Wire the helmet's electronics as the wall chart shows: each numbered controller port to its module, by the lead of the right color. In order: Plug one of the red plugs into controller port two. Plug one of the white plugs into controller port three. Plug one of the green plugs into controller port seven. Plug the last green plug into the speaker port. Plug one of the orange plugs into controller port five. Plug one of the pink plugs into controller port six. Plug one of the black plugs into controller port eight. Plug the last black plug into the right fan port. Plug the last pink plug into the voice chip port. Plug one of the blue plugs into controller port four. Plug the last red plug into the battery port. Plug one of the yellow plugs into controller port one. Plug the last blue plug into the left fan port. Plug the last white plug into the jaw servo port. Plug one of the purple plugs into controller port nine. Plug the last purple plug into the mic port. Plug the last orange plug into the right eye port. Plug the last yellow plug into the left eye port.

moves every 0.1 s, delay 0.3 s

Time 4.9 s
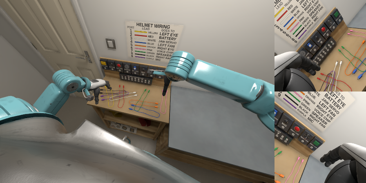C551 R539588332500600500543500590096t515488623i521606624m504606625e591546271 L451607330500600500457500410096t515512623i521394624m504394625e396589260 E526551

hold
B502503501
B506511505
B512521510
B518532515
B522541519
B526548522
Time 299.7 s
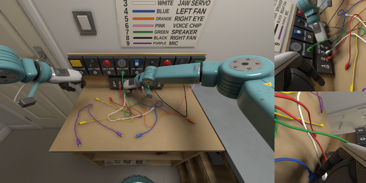C546 R490604358502585553400500504000t515538624i516559625m506535573e570537300 L433570325475591534419500441011t515472624i515435626m507457574e370522248 E500546

R500500506499501500500
R501500512
R500500513e492501501
R500501510e493501501
R501500508
R502500507
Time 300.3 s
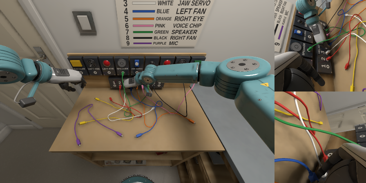C546 R490604362503585552400500505000t515538624i516559625m506535573e568537300 L433570325475591534419500441011t515472624i515435626m507457574e370522248 E500546

hold
R501501503
hold
hold
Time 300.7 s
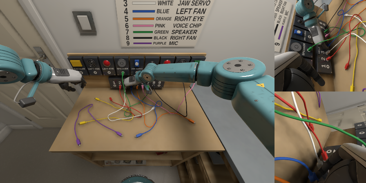C546 R490604364502585552400500505000t515538624i516559625m506535573e567538301 L433570325475591534419500441011t515472624i515435626m507457574e370522248 E500546

R503501505500497500500
R504500507500494500500
hold
hold
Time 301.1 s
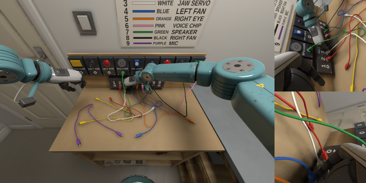C546 R490604365501586552400500501000t516538624i516559625m506535573e567539301 L433570325476591534419500441011t515472624i515435626m507457574e370522248 E500546

hold
hold
R502501505500500500500
R502501505500499500500
R504502507501497500500
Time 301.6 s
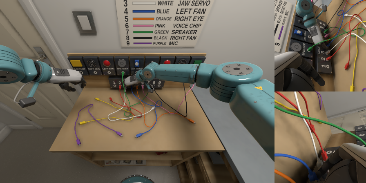C546 R490604365499586552400500499000t516538624i516559625m506535573e568541301 L433570325476591534419500441011t515472624i515435626m507457574e370522248 E500546

R506502509501496500500
R505501509
R504500508
R502500507
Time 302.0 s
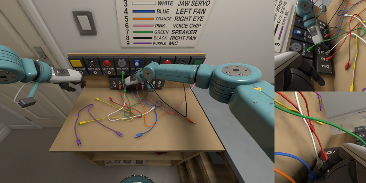C546 R490604366497586552400499495000t516538624i516560625m506535573e568544300 L433570325476591534419500441011t515472624i515435626m507457574e370522248 E500546

R502501507
R501501507501504499500
R500502507501506500500
R501504507501505500500
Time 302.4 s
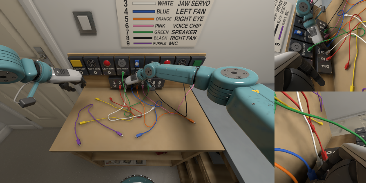C546 R490604367496586551400499494000t518538624i516560625m506535573e567544300 L433570325476591534419500441011t515472624i515435626m507457574e370522249 E500546

R504505507501502500500t498513496i501489497
R505504507501498499500i501490497
R506503506501496499500
R503502503501501500500e500495501
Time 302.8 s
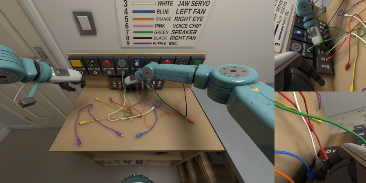C546 R490605367499586551400499499000t518537624i517558625m506535572e566543301 L433570325475591534419500441011t515472624i515435626m507457574e370522249 E500546

R499501499501507500500
R498500499500506500500
hold
R500501500500501500500
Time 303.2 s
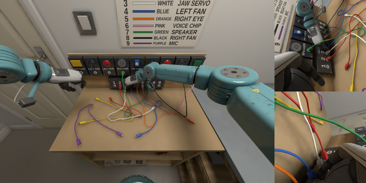C546 R490605366498586552400500498000t517538624i516560625m506535572e567540301 L433570325475591534419500441011t515472624i515435626m507457574e370522248 E500546

hold
hold
R500496492t501512496
R500489481
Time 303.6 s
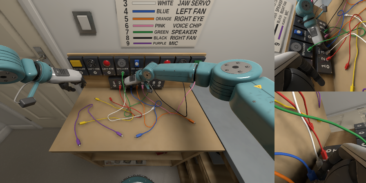C546 R490605366501586552400500502000t516538624i516560625m506535572e566539301 L433570325475591534419500441011t515472624i515435626m507457574e370522248 E500546

R497474472
R495459469499500500500
R493450471e508459494
R489449474e503463493
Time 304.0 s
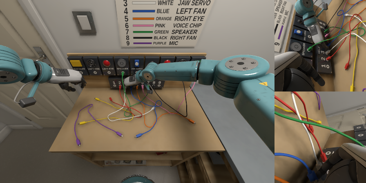C546 R489599359501585552400499502000t516538624i516560625m506535572e570531300 L433570325476591534419500442011t515472624i515435626m507457574e370522248 E500546

R476462474498500499500e489472495
R464480474497500500500e474483499
R456507477
R454526483498500500500
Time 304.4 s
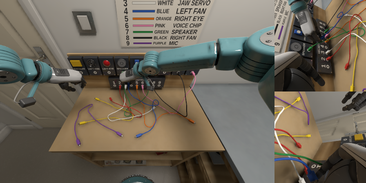C546 R486581349501586552400500502000t516538624i516560625m506535572e571516298 L433570325475591534419500441011t515472624i515435626m507457574e370522248 E500546

R454536485
R454537486499500500500e462544504
R454539486499500500500e465560501
R457540487499500501500e466565495
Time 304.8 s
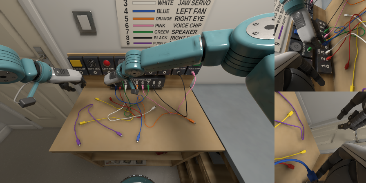C546 R467585339501588548400500502000t516538624i516560625m506535572e554520299 L433570324475591534419500441011t515472624i515435626m507457574e370522248 E500546

R466542489e471560489
R476542492500500500500e477554485
R487534497500500500500e486542486
R496523500e495528491
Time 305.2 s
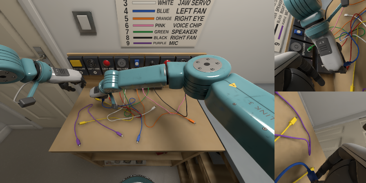C546 R447604332501589546400500502000t516538624i516560625m506535572e539545297 L433570325475591534419500441011t515472624i515435626m507457574e370522248 E500546

R501511501e500514496
R501504500
hold
hold
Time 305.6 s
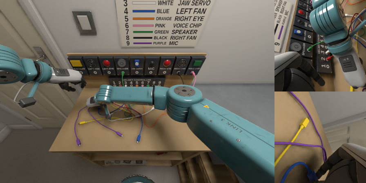C546 R444614331501589546400500502000t516538624i516560625m506535572e535558293 L433570324475591534419500441011t515472624i515435626m507457574e370522248 E500546

Rt501511496
Rt501505498i501495498
Rt500499500i500501500e501505498
hold
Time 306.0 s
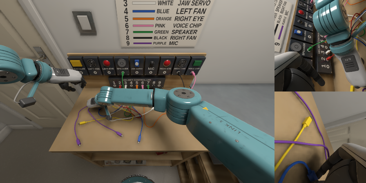C546 R444615332501589546400500502000t516538624i516560625m506535572e536558293 L433570325475591534419500441011t515472624i515435626m507457574e370522248 E500546

R500501500501500500500t500499500i500501500e501507498
Rt500498500i500502500
R500500499501500500500t500497500i499503500
R500500499502500500500t500492500i499506500m500503502
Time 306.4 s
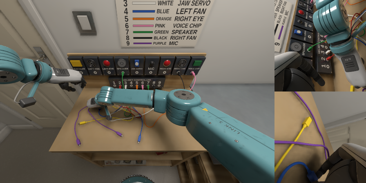C546 R444615332501589546400500502000t516536624i516562626m506535572e536560292 L433570325475591534419500441011t515472624i515435626m507457574e370522248 E500546

R501501498503499500500t500494500i499504500m501503501
R501502495505499500500i500501500
R500502493507499500500i500498500m500505501
R499502492508498500500i500498500
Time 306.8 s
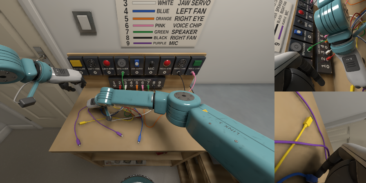C546 R444615331501588548400500502005t515531624i515566625m506537573e537561292 L433570325476591534419500442011t515472624i515435626m507457574e370522248 E500546

R500502493507498500500t500499500e504509497
Rm500502500e502508497
hold
Rm500501500
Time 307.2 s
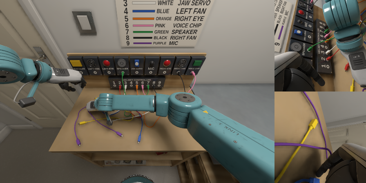C546 R444615329499582557400500500010t515529624i515566626m506542574e538564291 L433570325476591534419500441011t515472624i515435626m507457574e370522248 E500546

hold
R500501500500499500500
R501501500500495500500
R502501501500489499500e507499503
R502501501500484499500
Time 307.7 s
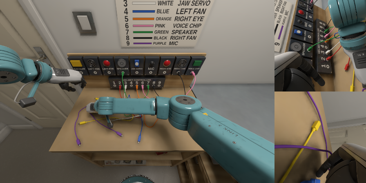C546 R444616328499581559400499499011t515528624i515566626m506543574e539565291 L433570325475591534419500441011t515472624i515435626m507457574e370522248 E500546

R503502501500480500500e510494506
R504502502499477500500e509496504
R504502503499475500500e505497502
R503501503500477500500i500498499e501500500
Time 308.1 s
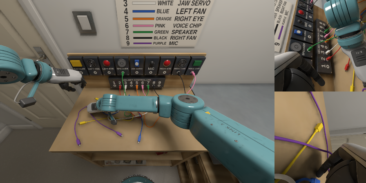C546 R444616328489581558402500481011t515528624i515566626m506543574e542563293 L433570325476591534419500442011t515472624i515435626m507457574e370522248 E500546

R502501503500480500500
R501501502500485500500
R500501501500491500500e495499500
R500501501499496500500t501500501i500501501
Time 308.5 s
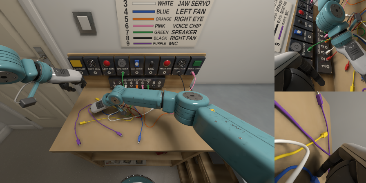C546 R445616329470581551413500450011t515528624i515565625m506543574e543563293 L433571325475591534419500441011t515472624i515435626m507457574e370522248 E500546

hold
Rt501503500i500498500
R500501500500500500500t501507498i501494498m500500497
Rt501505499i501495499
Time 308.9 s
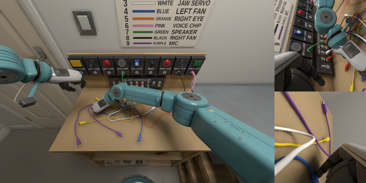C546 R445616329464581547420500440011t514528625i515565625m506543574e542563293 L433570325475591534419500441011t515472624i515435626m507457574e370522248 E500546

Rt501502499i500499500m500500497
Rt501499500m500500497
Rt500497500i499503500m500500499
R500500501500499500500
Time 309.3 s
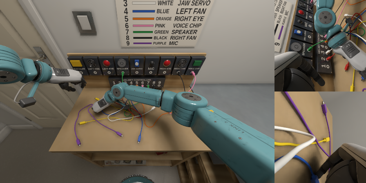C546 R445616329464581547420500440004t515533624i516561625m506543571e542563293 L433570325476591534419500441011t515472624i515435626m507457574e370522248 E500546

R499499502500498500500m500500501
R499499502500497500500i500502501m500500502
R499500501500497500500t500498501i500502501m500500502
R499501500m500500502
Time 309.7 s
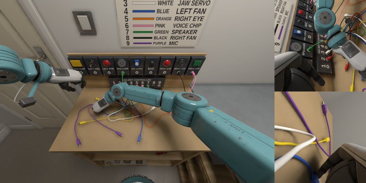C546 R444616330464581546421500438008t515530624i515563625m506543570e542563293 L433570325475591534419500441011t515472624i515435626m507457574e370522248 E500546

Rm500500502
Rm500500502
Ri500501500
Rt501502500i499500500
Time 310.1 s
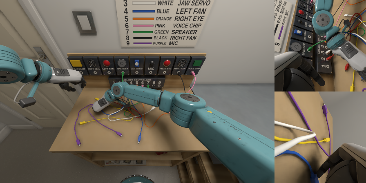C546 R444616330463581545423500437010t515529624i515565625m506543573e541563292 L433570325475591534419500441011t515472624i515435626m507457574e370522248 E500546

Rt501506500i500496500
R500502501
Rt501506500i501495500
R500502500t501506500i501495500
Rt501506500i501494500
Rt501506500i501494500
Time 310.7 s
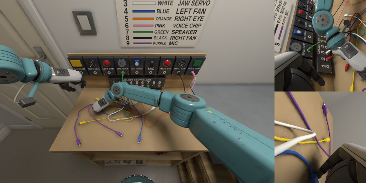C546 R444616330462581545423500437004t515533625i515562626m507543574e541564293 L433570325475591534419500441011t515472624i515435626m507457574e370522248 E500546

Rt501508497i501492497
Rt502518492i503481492m500500497
Rt503527487i505472486
Rt503527487m500500497
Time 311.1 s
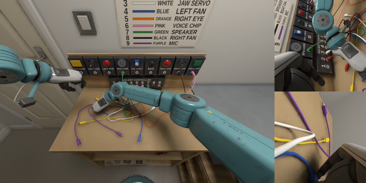C546 R444615330462581545423499437000t515537625i515560626m507543574e541564293 L433570325475591534419500441011t515472624i515435626m507457574e370522248 E500546

Rt503526488i505471486m500500497
Rm500500497
Rm500500497
Rt505525488m500500497
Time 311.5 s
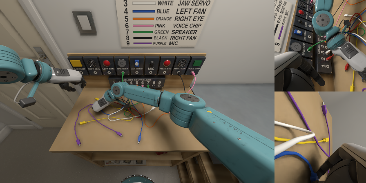C546 R444615330462581545423499437000t514539624i517559626m507543570e541564292 L433570325475591534419500441011t515472624i515435626m507457574e370522248 E500546

hold
Ri503475489m499496501
Ri503476490m499496501
Rt505525489m499496502
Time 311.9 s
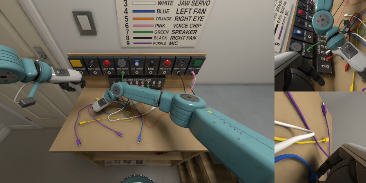C546 R444615330462581545423499437000t514539623i517559626m507543566e541564292 L433570325475591534419500441011t515472624i515435626m507457574e370522248 E500546

Rm500497502
Ri504475489m500497503
Rm500497503
hold
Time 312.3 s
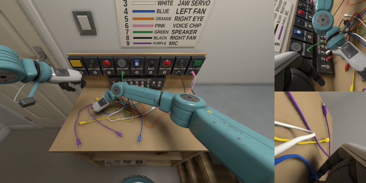C546 R444616330462581545423499437000t514539623i516560626m506538570e541564293 L433570325475591534419500441011t515472624i515435626m507457574e370522248 E500546

hold
hold
hold
R503494496
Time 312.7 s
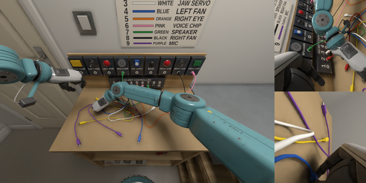C546 R444615330462580546423499437000t514540623i518560626m506536572e541563293 L433570325475591534419500441011t515472624i515435626m507457574e370522248 E500546

R506483492
R513466486500503500500
R523457479500507500500
R534460474501513500500e550476511
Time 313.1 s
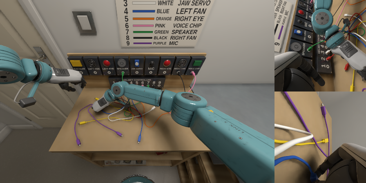C546 R445612328463581545423500437000t514540623i519560626m506536572e544562294 L433570325476591534419500441011t515472624i515435626m507457574e370522248 E500546

R544468472501518500500e553487504
R550475475500520501500
R554480480500520501500
R558487492501518501500
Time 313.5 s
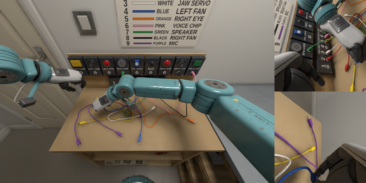C546 R462595317473580554411501455000t513540623i519560626m506535572e564553299 L433570325476591534419500442011t515472624i515435626m507457574e370522248 E500546

R560493503501515500500
R560500513500513499500
R557504522500513500500
R542508536500514500500
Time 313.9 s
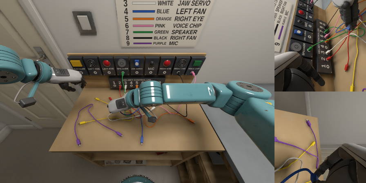C546 R487590315486579560403500477000t513540623i519560626m506535572e586554294 L433570325476591534419500442011t515472624i515435626m507457574e370522248 E500546

R524511549500514499500
R502514557501512499500
R485516556501510500500e468505515
R472517547501506500500
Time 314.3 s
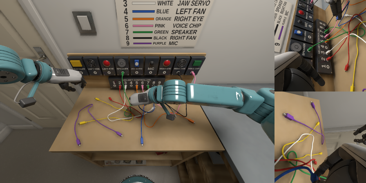C546 R502593329497579561400500495000t513540623i519560626m506535572e598554288 L433570325476591534419500441011t515472624i515435626m507457574e370522248 E500546

R467517536
R475516523
R487513514
R496508507
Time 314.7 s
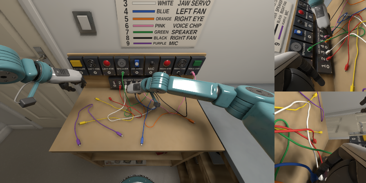C546 R492601351503579562400500504000t513540623i519560626m506535572e583557294 L433570325475591534419500441011t515472624i515435626m507457574e370522248 E500546

R498503502
hold
hold
R500502508501507500500
